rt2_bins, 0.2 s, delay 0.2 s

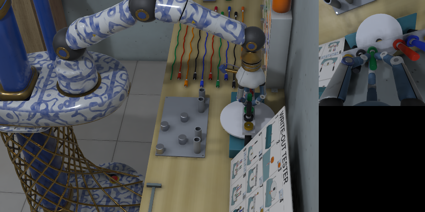R 651 -102 167, 1 2 -100, 75 66 2, 9, tips 0 -11 146, 13 8 146, -10 6 146. Base. Camera 544 -1331 1302, -11 72 -68, 99 8 -7

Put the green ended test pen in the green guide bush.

0 128 128 128 128 128 128 232 128 113 135 147 138 141 109 137 141 128 128 128
